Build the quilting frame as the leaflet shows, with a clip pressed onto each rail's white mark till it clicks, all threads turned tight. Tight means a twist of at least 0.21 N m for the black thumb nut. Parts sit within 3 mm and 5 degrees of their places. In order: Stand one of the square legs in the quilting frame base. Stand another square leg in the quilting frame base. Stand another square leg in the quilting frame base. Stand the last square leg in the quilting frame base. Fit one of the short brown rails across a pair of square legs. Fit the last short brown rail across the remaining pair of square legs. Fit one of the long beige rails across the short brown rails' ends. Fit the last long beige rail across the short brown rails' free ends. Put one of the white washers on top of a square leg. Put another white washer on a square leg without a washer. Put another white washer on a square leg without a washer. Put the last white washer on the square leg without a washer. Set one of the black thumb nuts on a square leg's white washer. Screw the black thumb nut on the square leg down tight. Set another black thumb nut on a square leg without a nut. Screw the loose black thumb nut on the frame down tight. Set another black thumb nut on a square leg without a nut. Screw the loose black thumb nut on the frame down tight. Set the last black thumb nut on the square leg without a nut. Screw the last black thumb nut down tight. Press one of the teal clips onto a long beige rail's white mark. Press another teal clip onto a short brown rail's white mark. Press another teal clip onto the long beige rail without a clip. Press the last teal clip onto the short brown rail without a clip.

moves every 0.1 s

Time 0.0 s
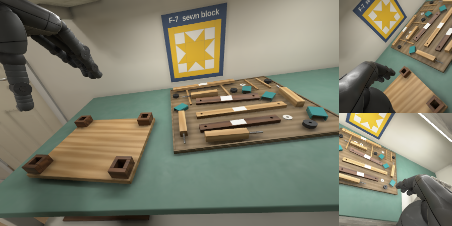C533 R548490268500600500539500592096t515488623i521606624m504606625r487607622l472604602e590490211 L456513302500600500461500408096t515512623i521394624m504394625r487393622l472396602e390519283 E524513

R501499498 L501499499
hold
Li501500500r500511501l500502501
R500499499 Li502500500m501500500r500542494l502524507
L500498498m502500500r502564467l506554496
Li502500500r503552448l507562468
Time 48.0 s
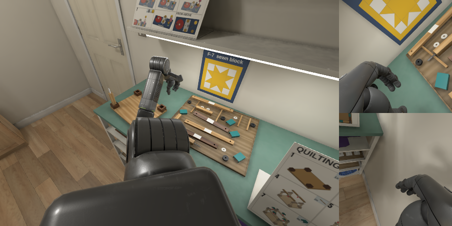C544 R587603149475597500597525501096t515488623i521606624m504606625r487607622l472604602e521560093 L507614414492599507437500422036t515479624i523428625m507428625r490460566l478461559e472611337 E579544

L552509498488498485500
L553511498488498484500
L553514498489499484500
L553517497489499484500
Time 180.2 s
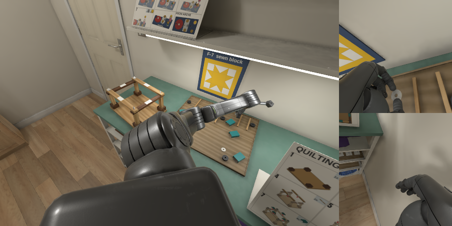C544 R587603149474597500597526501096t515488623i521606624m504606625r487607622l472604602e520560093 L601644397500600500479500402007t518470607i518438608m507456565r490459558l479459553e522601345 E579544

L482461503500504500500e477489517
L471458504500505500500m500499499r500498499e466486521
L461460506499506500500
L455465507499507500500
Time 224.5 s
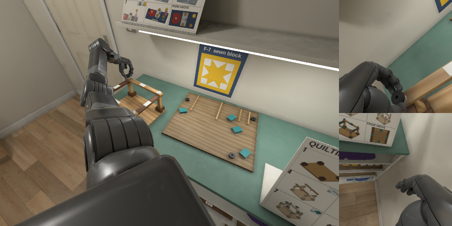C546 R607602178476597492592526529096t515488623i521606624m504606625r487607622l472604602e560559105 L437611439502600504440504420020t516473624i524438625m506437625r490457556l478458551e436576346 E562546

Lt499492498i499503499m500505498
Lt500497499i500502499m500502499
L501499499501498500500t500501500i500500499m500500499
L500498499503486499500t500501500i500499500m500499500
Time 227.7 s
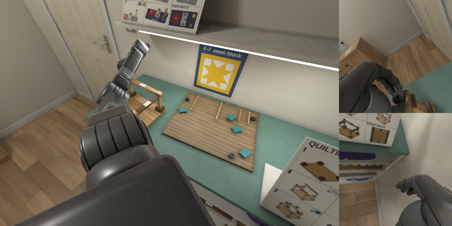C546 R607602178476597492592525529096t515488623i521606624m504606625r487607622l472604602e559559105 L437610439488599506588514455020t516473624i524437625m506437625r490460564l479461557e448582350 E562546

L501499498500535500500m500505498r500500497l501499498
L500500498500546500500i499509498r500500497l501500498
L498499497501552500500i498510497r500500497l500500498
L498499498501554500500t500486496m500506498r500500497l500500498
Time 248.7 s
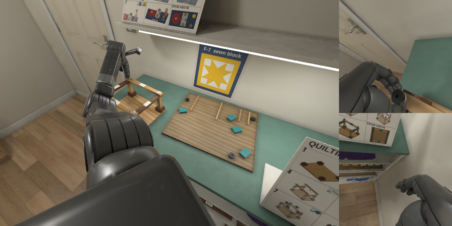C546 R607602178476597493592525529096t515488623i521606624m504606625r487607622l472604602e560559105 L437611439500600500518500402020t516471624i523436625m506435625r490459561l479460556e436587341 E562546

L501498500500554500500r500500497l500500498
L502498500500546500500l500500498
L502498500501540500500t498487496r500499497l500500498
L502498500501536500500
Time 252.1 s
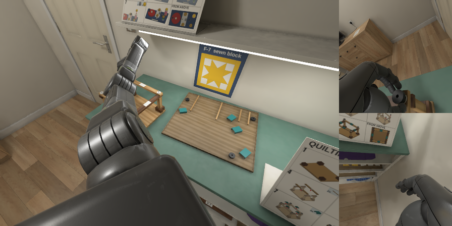C546 R607602178476597492592525529096t515488623i521606624m504606625r487607622l472604602e559559105 L437611439493600502597507479026t515474624i524433625m507433625r490460566l478461559e455576355 E562546

L503499499500507500500t500497500i500505500m500505500
L503500499500518500500t500497500m499500500
L502500499500528500500t499501500i500505500m500499500e479525482
L500500498500534500500t499497499i500501499m500502499
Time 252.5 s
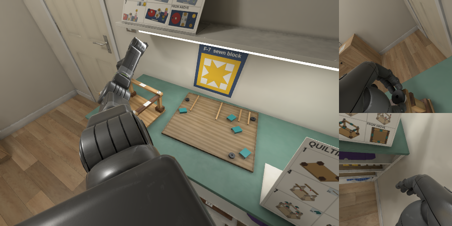C546 R607602178476597492592526529096t515488623i521606624m504606625r487607622l472604602e559559105 L437611439494600503588507452023t515474624i524436626m506434625r490460566l478461559e449582351 E562546

L500500499500541500500t500491498i499504499m500507498r500499498l501500498
L500499499500551500500t501484496i499505498m500509497r500500497
L499498498500556501500i499506498l501500497
L499498498501558501500t500485496i499506498m500509497r500500497
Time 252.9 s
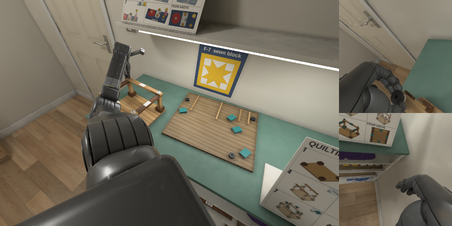C546 R607602178476597492592525529096t515488623i521606624m504606625r487607622l472604602e559559105 L437611439497600506536506407020t517471624i524438625m506435625r490460563l479460557e440592341 E562546

L500498499501556500500r500500497l501500498
L500498500501556499500l500500498
L500498501501551499500r500500497l500500498
L501498501501543500500
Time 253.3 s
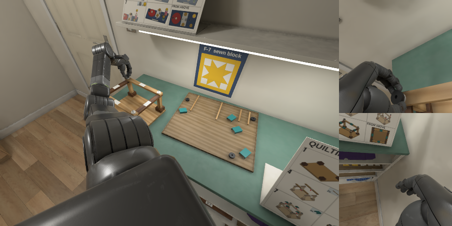C546 R607602178476597492592525529096t515488623i521606624m504606625r487607622l472604602e560559105 L436611439503600506464507407020t517471624i524438625m506435625r490460560l479460554e436588341 E562546

L502498501500534500500t499485496r500499497l500499498
L502499501500530500500
L501498500500526500500
L501498499501515500500r500499499l500499498
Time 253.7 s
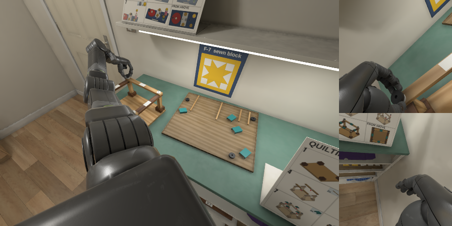C546 R607602178476597492592526529096t515488623i521606624m504606625r487607622l472604602e560559105 L436611439505600505431507428019t516471624i524438625m506435626r490459557l478459553e438573349 E562546

Lt498489497i499504499m500508497r500499499
L501499499500501500500t498490497i500503499m500507497
Lr499499499
Lr499499499
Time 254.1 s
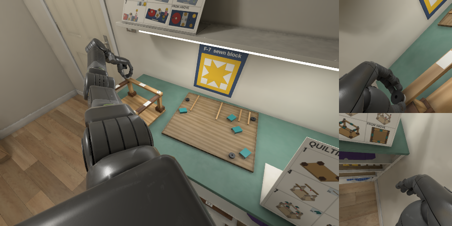C546 R607602178476597492592525529096t515488623i521606624m504606625r487607622l472604602e560559105 L436611439506600505429507430020t516471624i524438625m507435625r490458556l478459551e439571350 E562546

Lt499491498m500507498
L502498500500499500500t499496499i500501500m500503499
L502498500500498500500t500501500i500499500m500499500r501501500
L502499500500490501500m500499500
L502499500500479501500t500501500i500498500m500498500
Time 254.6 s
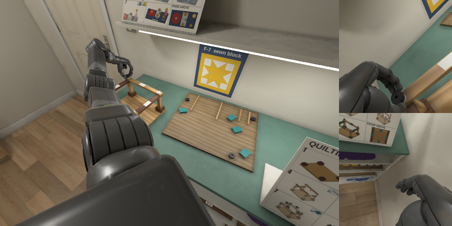C546 R607602178476597492592525529096t515488623i521606624m504606625r487607622l472604602e560559105 L437611439505600505433507426023t516473624i524437625m507434626r490458556l478459551e438574348 E562546

L502499499500471500500t500502500i500497500m500498500
L502498499501468500500t500504500i500496500m500496500e499536482
L502499499500460500500e511537487
L503499500500451500500t500502500i500497500r499500503l501502502
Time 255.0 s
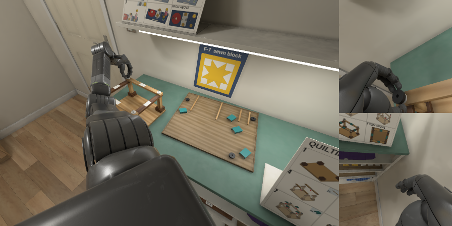C546 R607602178476597492592525529096t515488623i521606624m504606625r487607622l472604602e560559105 L437611439502600507465507406029t516476624i524433625m507431626r491459556l478459551e438589342 E562546

L504499500500444500500r500501504l501502505
L503499500500442500500i499498500m500500499r500501507l500501504
L503499500500440500500l500501503
L503499501500440500500r500500504l500500502
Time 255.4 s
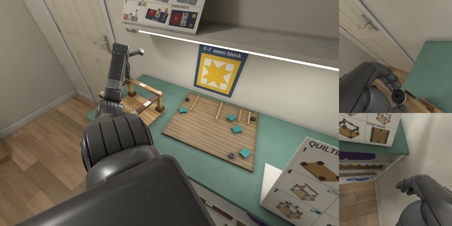C546 R607602178476597492592525529096t515488623i521606624m504606625r487607622l472604602e560559105 L437611439497600506550507414032t515477624i524430625m507430625r491460563l478460555e445594342 E562546

L502499501500446501500
L501498501499454501500r500500502l500500502
L500498500499459500500l501501502
L499497500500472500500l500500502
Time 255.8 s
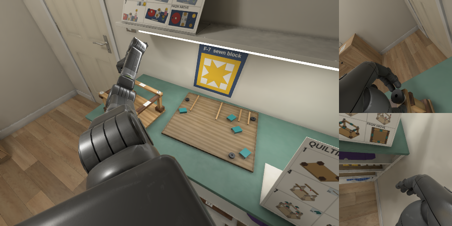C546 R607602178476597492592526529096t515488623i521606624m504606625r487607622l472604602e559559105 L437611439494600503590507458032t515477624i523430625m507430625r490460565l478461557e455584352 E562546

L500498499l500500502
hold
hold
hold
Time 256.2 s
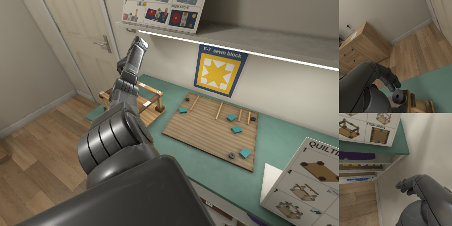C546 R607602178476597492592525529096t515488623i521606624m504606625r487607622l472604602e559559105 L437611439493600502596507474032t515477624i523430625m507430625r491460565l478461559e457581354 E562546

Lt500496500i500503500m500504500
L502499500500501500500t500495500
L502499499500503500500i500503500m500504500
L502499499500508500500t499496500i500503500m500504500
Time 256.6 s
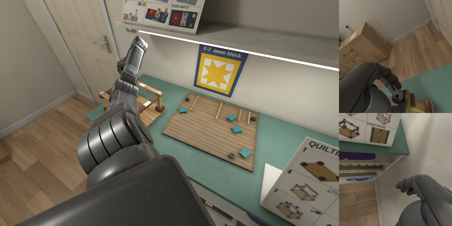C546 R607602178476597492592525529096t515488623i521606624m504606625r487607622l472604602e559559105 L437611439494600502596507473025t516473624i523433625m507433625r491460565l478461560e457581354 E562546

L502500499500523500500t499499500i500503500m500505500e490524486
L502500499500537500500t499501500i500504500m500499500
L500500498500548500500t500496499i500501500m500501500
L499499498500555501500t501489497i500502499m500502499r500500498l501500498
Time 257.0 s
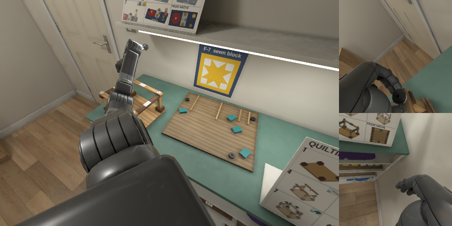C546 R607602178476597492592526529096t515488623i521606624m504606625r487607622l472604602e559559105 L437611439496600504574506433024t515473625i524435625m507434625r491460565l478461560e451592347 E562546

L499498498501558501500t501483495i499505498m499507497r500500497
L499498499501559500500i499506498m499507497l501499497
L500498500500559500500i499508498m500508497r500500497l501500497
L500498500500558500500r500500497
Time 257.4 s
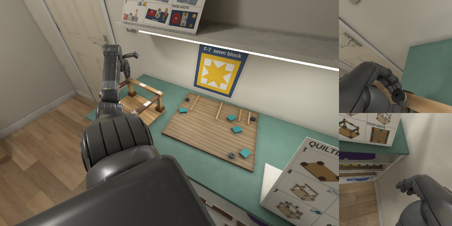C546 R607602178476597493592525529096t515488623i521606624m504606625r487607622l472604602e560559105 L437611439500600506502506400020t517470624i524434625m506435625r491460562l479460556e442594341 E562546

L501497500501552500500l500500498
L501497500501538499500r499500497l500500498
L501497500500527499500
L501498500500522500500t499487496i499507498r500499497l500499498
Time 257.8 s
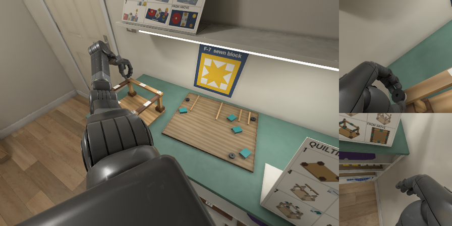C546 R607602178476597492592525529096t515488623i521606624m504606625r487607622l472604602e560559105 L436611439504600506447507415020t517470624i524434625m507435625r490460559l479461554e440583346 E562546

L502498500500521500500
L502498500500521500500
L501497500500515500500r499499499l500499499
hold
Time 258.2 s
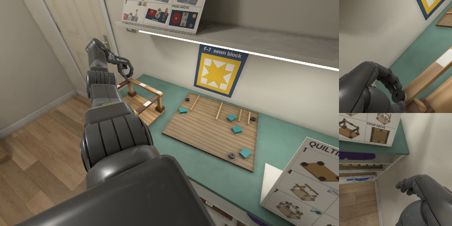C546 R607602178476597492592525529096t515488623i521606624m504606625r487607622l472604602e560559105 L436611439506600504427507432020t516470624i524435625m507435625r490459557l479459552e442567352 E562546

L501498499
Lr500499499l500499499
hold
hold
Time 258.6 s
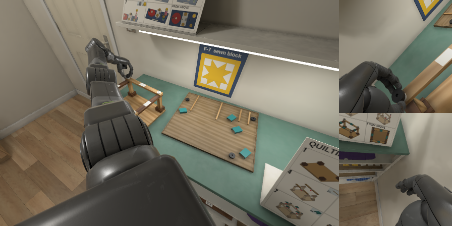C546 R607602178476597492592525529096t515488623i521606624m504606625r487607622l472604602e560559105 L436611439506600504426507433020t516470624i524435625m507435625r490458556l478458551e442566352 E562546

L502498500500499500500t499492498i499504499m500504498
L502498500500497501500t500499500i500501500m500501500
L502498500499488501500t500501500i500499500m500499500
L503499499498480502500t500501500i500498500m500498500
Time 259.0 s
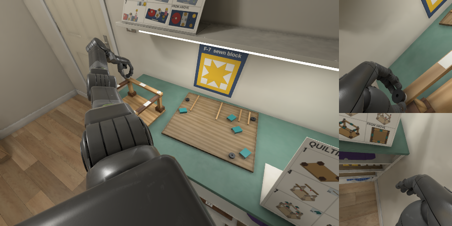C546 R607602178476597492592525529096t515488623i521606624m504606625r487607622l472604602e560559105 L436611439504600504434506425023t516472624i524434625m507434625r490458556l478458551e441571351 E562546

L503499499498475502500t500501500i500498500m500498500
L503498500498473502500t500502500i500497500m500497500
L502499500497464501500m500498500
L502500500497454501500i500499500
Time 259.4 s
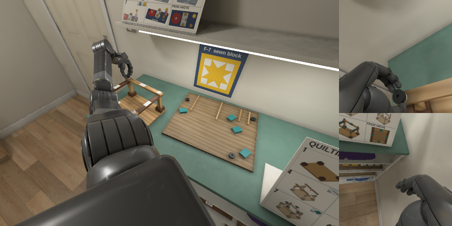C546 R607602178476597492592525529096t515488623i521606624m504606625r487607622l472604602e560559105 L436611439501600501472501404028t516474624i524430625m507431625r490458556l478458551e440585345 E562546

L502500500498448500500t500501500m500499500r500501502l500501502
L502499500499447500500t500502500m500499500r500503503l500501503
L502498500500446500500t499502500i500499500r500501506l501502505
L502498501500446500500r500501504l500501502
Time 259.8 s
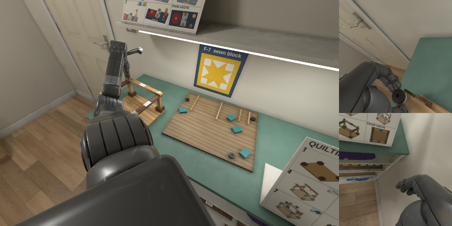C546 R607602178476597492592525529096t515488623i521606624m504606625r487607622l472604602e560559105 L437611439500600500536500407030t516475624i524431625m507430625r490460559l478459554e443591343 E562546

L502498501500446500500r500500503l501502503e516483518
L502499500500447500500r500500502l501502503
L501498500500454501500t500501500r500500502
L501498500500464500500r500500502l500500502
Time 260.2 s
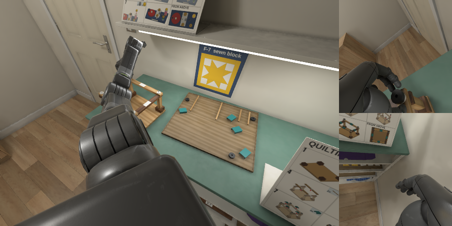C546 R607602178476597492592525529096t515488623i521606624m504606625r487607622l472604602e559559105 L437611439500600500588500453031t515476624i524430625m507430625r490460563l479462558e451583351 E562546

L501498500500469500500r500500502
L501498499500475500500r500500502l500499501
L500498499500486500500
L501499499500495500500
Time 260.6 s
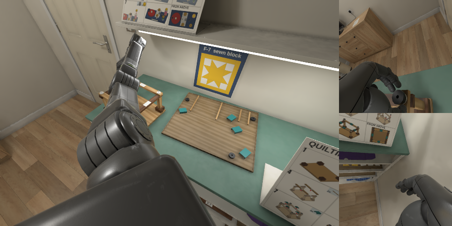C546 R607602178476597492592525529096t515488623i521606624m504606625r487607622l472604602e559559105 L436611439500600500599500486032t515477624i524430625m507430625r490460565l479461559e458574357 E562546

hold
hold
L502499500500501500500t500499500i500501500m500502500
L503498500500502500500t500496500i500504500m500505500e495499499
L502498499500504501500
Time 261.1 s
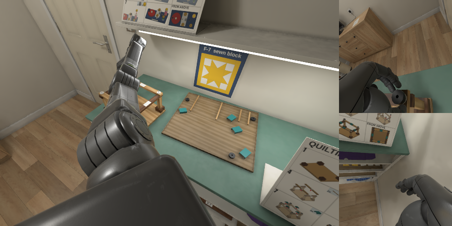C546 R607602178476597492592525529096t515488623i521606624m504606625r487607622l472604602e559559105 L437611439500600500599500485029t515476624i524431625m507432625r490460566l479461559e458574357 E562546

L501498499500507501500t500496500i500504500m500505500
L503499500500517500500t500497500i500504500m500505500e488519490
L503499500500528499500t500501500i500504500m500501500
L501500499500534500500i500505500
